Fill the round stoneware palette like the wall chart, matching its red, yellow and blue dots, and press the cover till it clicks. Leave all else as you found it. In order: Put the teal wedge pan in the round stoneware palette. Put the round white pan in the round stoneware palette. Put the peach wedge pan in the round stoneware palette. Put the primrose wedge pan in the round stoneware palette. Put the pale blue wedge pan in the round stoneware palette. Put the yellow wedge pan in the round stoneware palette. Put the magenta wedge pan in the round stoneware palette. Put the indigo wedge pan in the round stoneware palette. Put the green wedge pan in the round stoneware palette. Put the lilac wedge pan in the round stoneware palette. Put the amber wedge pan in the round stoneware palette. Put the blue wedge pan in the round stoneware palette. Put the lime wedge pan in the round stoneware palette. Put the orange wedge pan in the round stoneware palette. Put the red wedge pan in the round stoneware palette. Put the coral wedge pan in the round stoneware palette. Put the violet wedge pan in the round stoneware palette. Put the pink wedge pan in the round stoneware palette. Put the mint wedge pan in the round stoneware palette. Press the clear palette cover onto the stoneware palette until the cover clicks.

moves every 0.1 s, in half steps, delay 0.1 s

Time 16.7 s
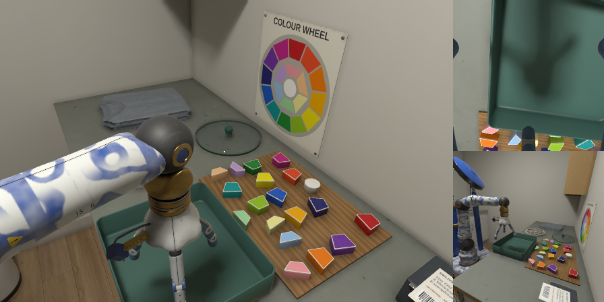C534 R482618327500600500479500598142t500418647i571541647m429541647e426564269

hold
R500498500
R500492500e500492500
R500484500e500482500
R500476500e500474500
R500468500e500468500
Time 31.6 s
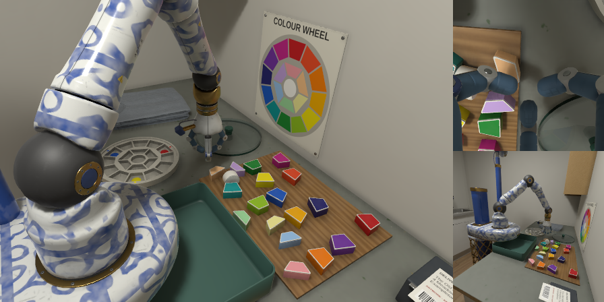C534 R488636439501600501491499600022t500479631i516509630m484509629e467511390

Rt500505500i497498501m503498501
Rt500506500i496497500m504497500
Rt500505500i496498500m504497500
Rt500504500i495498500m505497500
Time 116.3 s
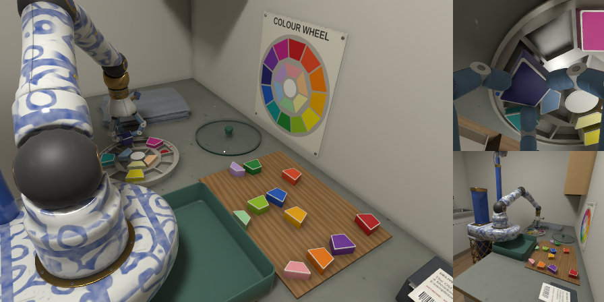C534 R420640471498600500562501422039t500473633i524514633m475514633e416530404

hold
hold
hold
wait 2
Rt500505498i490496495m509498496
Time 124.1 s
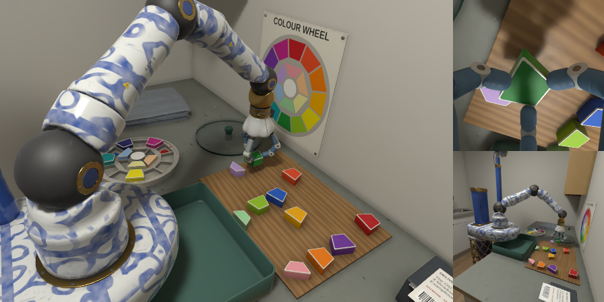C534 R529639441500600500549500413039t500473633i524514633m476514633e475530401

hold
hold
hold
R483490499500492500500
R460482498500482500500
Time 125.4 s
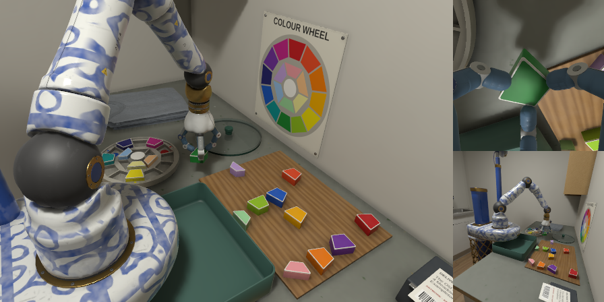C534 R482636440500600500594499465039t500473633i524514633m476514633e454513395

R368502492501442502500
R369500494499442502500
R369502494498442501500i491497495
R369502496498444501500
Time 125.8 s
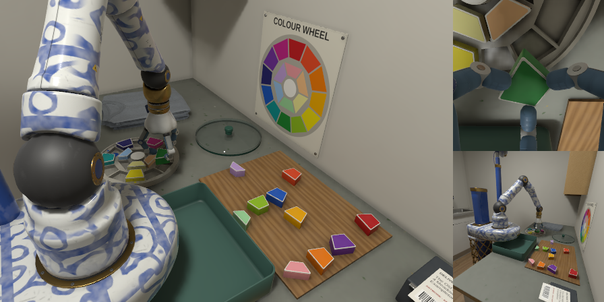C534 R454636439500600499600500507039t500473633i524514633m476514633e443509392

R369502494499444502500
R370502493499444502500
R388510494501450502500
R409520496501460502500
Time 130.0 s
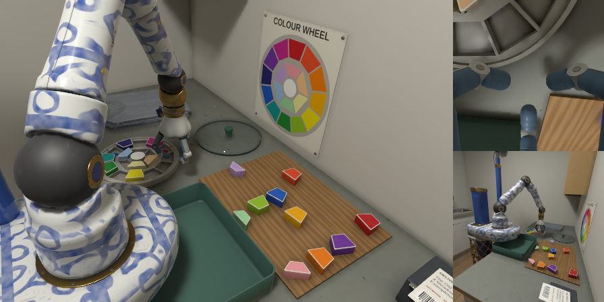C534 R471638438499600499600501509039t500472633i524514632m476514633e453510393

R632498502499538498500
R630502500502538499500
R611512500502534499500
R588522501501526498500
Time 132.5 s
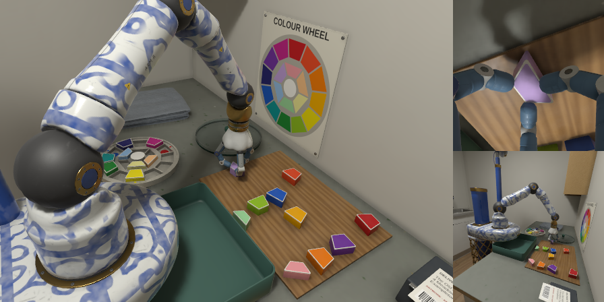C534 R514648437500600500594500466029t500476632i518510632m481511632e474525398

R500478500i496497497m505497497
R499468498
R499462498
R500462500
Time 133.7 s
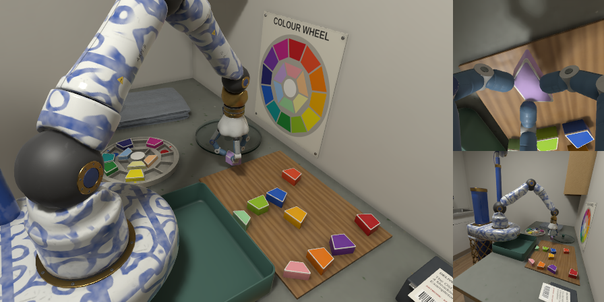C534 R508637439500600500596500473028t500476633i518510632m481511632e470518395

R375492536498456501500
R373498536498456501500
R375502536498456501500
R376502538500456500500i496498498m506498497
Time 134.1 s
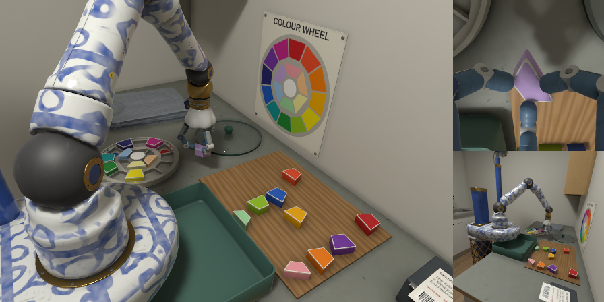C534 R483636447500600499600500504028t500476633i518510632m481511632e458515396

R376502538500456500500
R377502535499456502500
R375504536499454502500
R379506535499456502500
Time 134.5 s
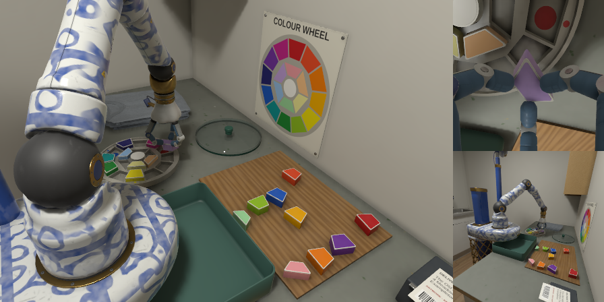C534 R456636455500600498593500536028t500476632i519510632m481511632e447516399

R393512532501462502500
R414520526501470502500
R443520517501480502500
R466514510500488500500
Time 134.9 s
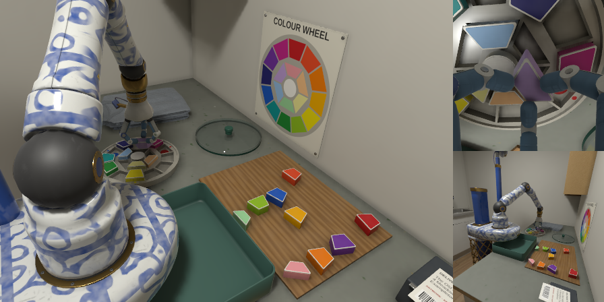C534 R435640462500600498581501558028t500476632i519510632m481511632e437521403

R485506505500494500500
hold
hold
hold
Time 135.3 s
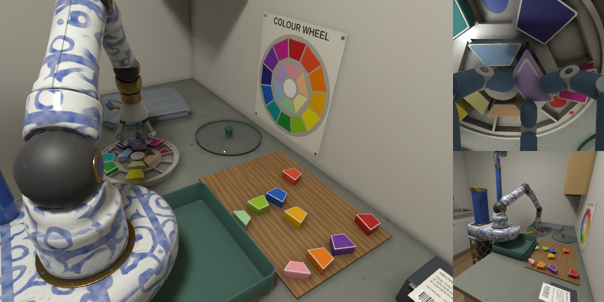C534 R432641463500600498579501562028t500476632i519510632m481511632e435524404

R499508498502500501500
R499516498504502501500
R502518499
R500516500
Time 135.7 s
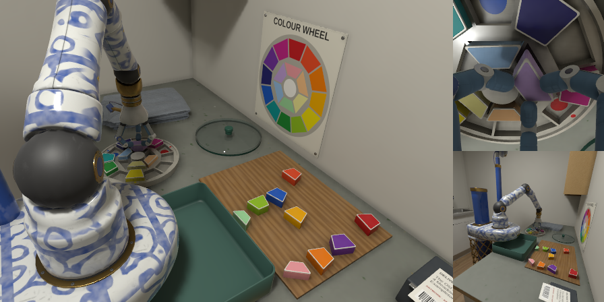C534 R432643463500600499579500561028t500476632i519510632m481511632e435524404

R500512500
R500510500
R500508500
R500506500
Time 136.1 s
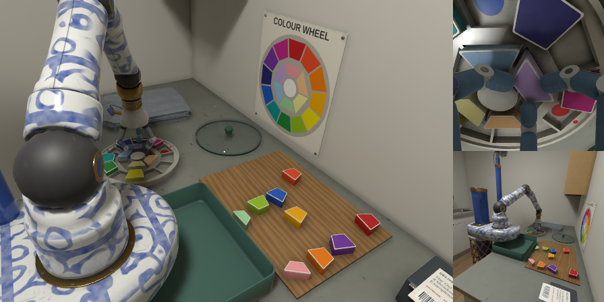C534 R432646463500600499579500561028t500476632i519510632m481511632e435525405

hold
hold
hold
R502504499
R502506499
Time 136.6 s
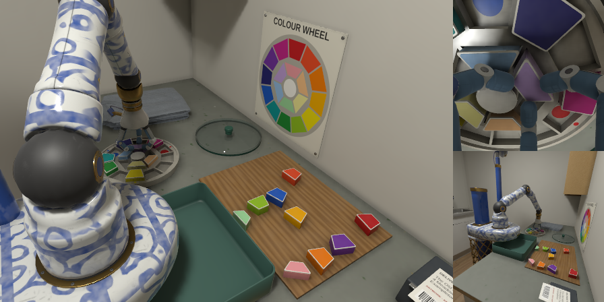C534 R432647463500600500579500561028t500476632i519510632m481511632e435526406

R500504500
Ri497498499m504499498
Rt500501499i499499499m501499499
R500496500t500499500i501500500m499500500
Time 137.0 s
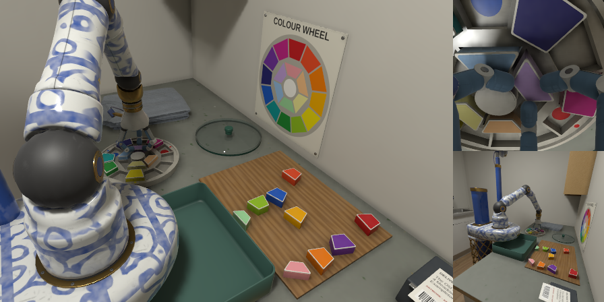C534 R432647463500600500579500561028t500476632i519510633m482511632e435527406

R500486500t500498500i501501500m498501500
R503476497t500499500i501500500m499500500
R514472490t500496500i505503500m495503500
R532472480t500493500i508505500m492504500
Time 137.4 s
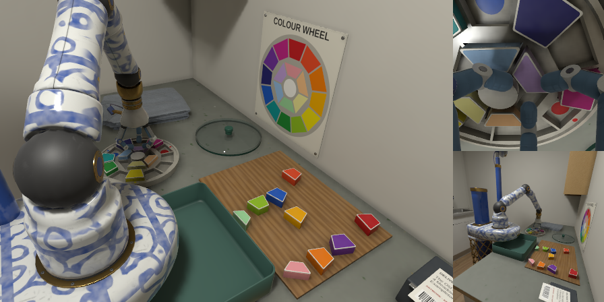C534 R432645463500600500579500561031t500475632i519511632m480512632e435525405

R566472461499498498500t500494500m493504500
R596470444
R611474433
R613482432
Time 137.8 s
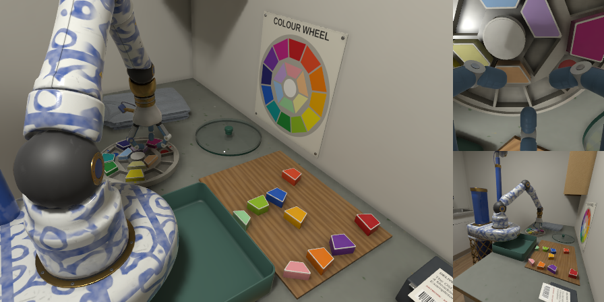C534 R448638453501600500579499562046t500468632i527515632m473515633e442517399

R613490432
R615492432498498501500
R615492432
R613492432
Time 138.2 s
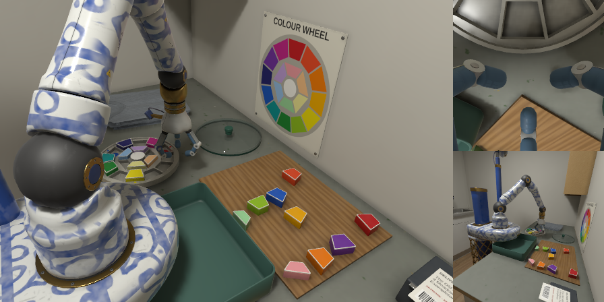C534 R472636438500600500578500562047t500468632i527515633m473516633e456510391

R613492432
R615492432500498500500
R613494432
R613498432
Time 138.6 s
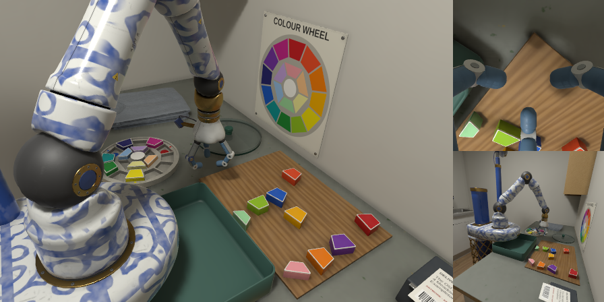C534 R496634424500600500577500563047t500468632i527516633m473516633e469506383

R613504432
R613508432499498498500
R611510433
R613510432
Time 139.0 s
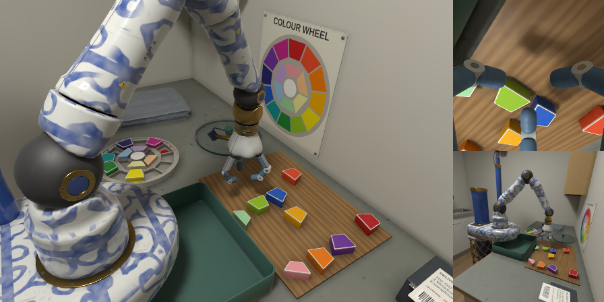C534 R519635409500600500577500564047t500468632i527516633m473516633e482508375

R613512432
R609516433500500500500
R597522441
R578528453
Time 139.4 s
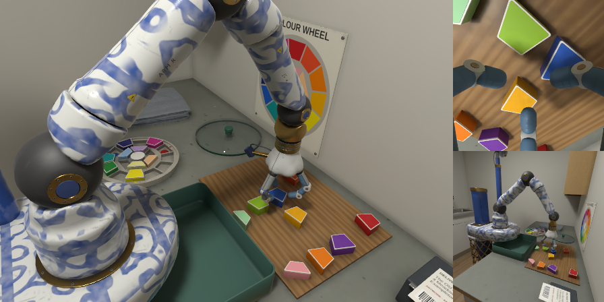C534 R542639395499600500577500564047t500468632i527516633m473516633e496513367

R551524470
R528516483499498498500
R512508492
hold
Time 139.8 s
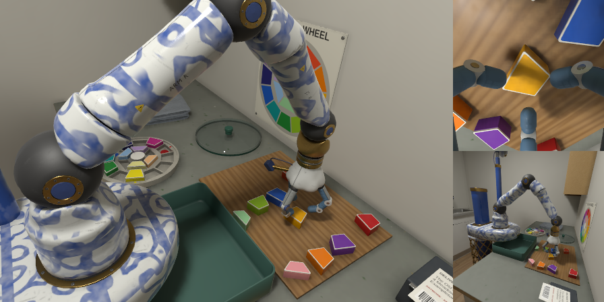C534 R552643388500600500576500565047t500468632i527516633m473516633e504520364

hold
hold
R501512502
R501524502
R501524502
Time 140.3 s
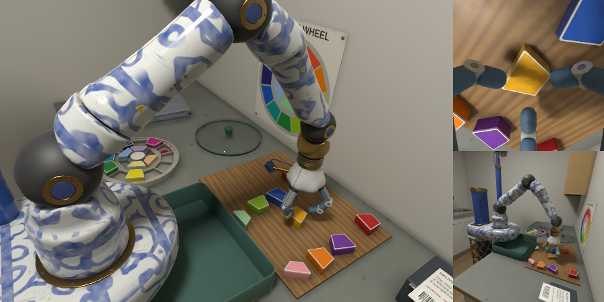C534 R552644388500600500576500565047t500468632i527516633m473516633e504520364

R500514500t500502500i498499500m502499500
R499508498t500504500i496498500m504497500
R500504500t500504500i496498500
R500502500i496498500m504498500
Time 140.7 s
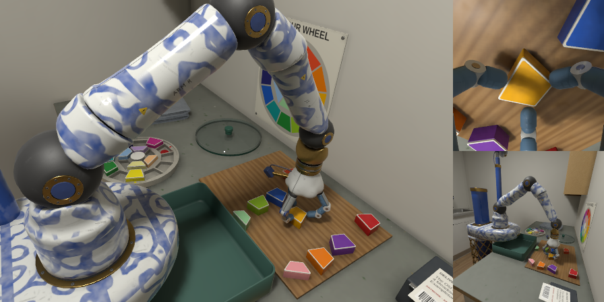C534 R552648389500600500576500565044t500470632i526515632m474515633e506523365

Rt500506500i500501500m501500500
Rt500502500i498499499m503499499
Rt500504498i495497497m505497497
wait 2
R500496500
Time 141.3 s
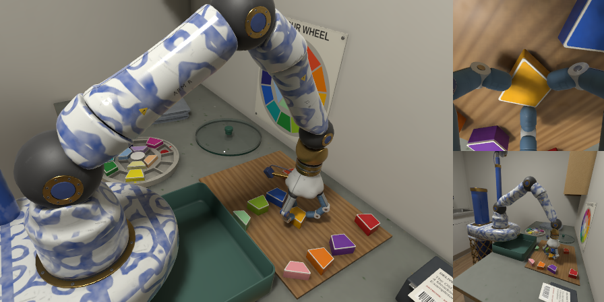C534 R552648389500600500576500565039t500473632i525514632m476514633e506523365

R500490500i493496497m507497497
R500478500
R500468500t500504498i492496496m508496496
R500462500
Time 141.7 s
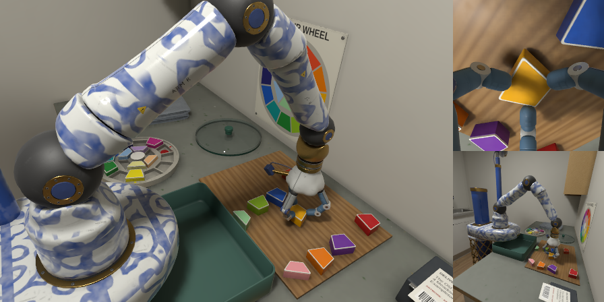C534 R552645389500600500576500565039t500473632i525514632m476513632e505522364

R500462500
R500476500
R500490500
hold
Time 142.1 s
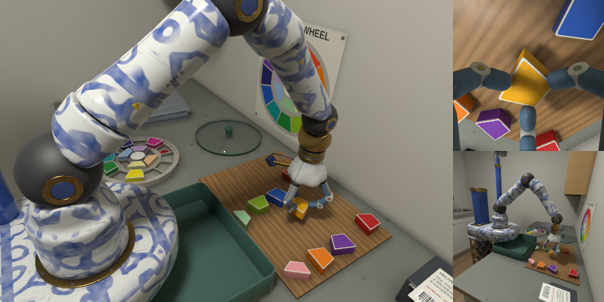C534 R552639389500600500576500565039t500473632i525514632m476513632e502518363

hold
R485490511500494500500
R466482525500486500500
R435478549500470500500
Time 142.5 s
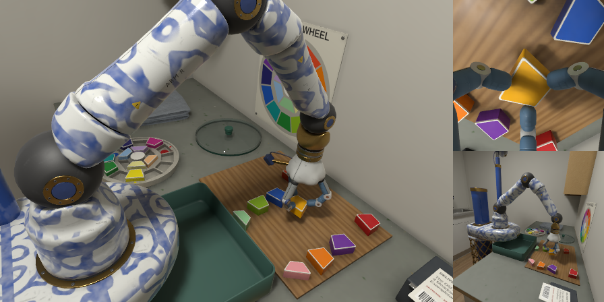C534 R550638390500600500574500567039t500473632i525514632m476513632e502517363

R410480569500458500500
R396486577500450500500
R388494578500448500500
R388500572500450500500t500505498i491497496m509497496
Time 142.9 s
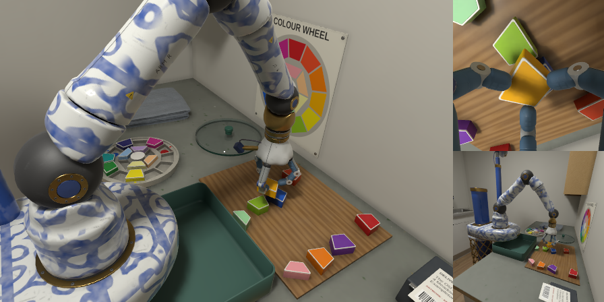C534 R532635404501600500550500587039t500473632i525514632m476513632e493511368

R383500569500448500500
R379500564500448500500
R378500558500448500500
R375502550498448501500
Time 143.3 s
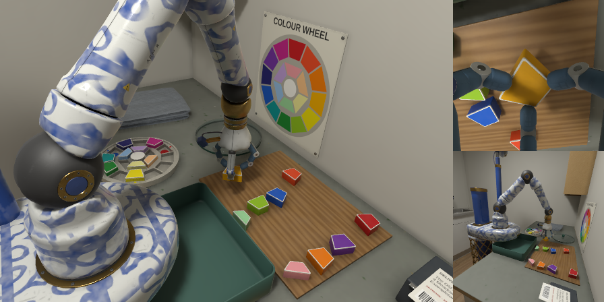C534 R507635419502600500515500599039t500474632i525514633m476514633e483508375

R373502543498448501500
R371502537500450500500
R369504531501450502500
R370506527499450502500
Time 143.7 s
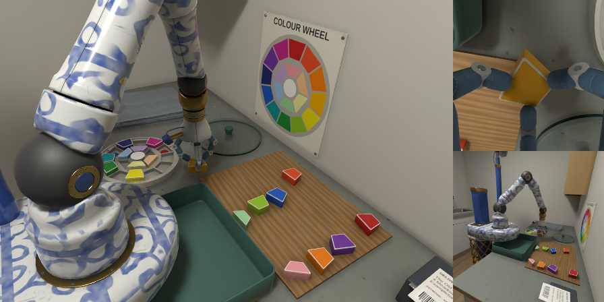C534 R480635428502600500477500597039t500474632i525514633m476514633e472506381

R371510522498450501500
R386516518500456500500
R406522514500464500500
R440520508500476500500
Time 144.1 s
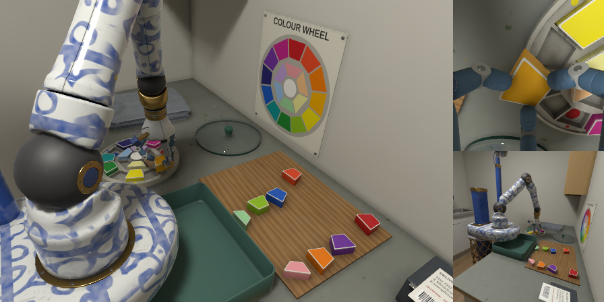C534 R455638433502600500446501584039t500474632i525514633m476514633e461508388

R462514505501486502500
R484506501
R496502499
hold
